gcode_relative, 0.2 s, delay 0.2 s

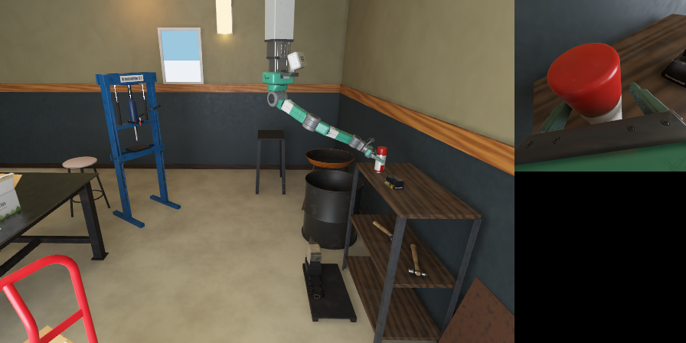R 584 522 284, 66 59 -47, 66 -75 0, 101. Base. Camera 2019 -1102 954, -85 39 -36, 42 91 0

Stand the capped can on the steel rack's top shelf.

G91 G1 X-30.6 Y-27.2 Z10.5 A0.0 B0.0 C0.0 S109.9
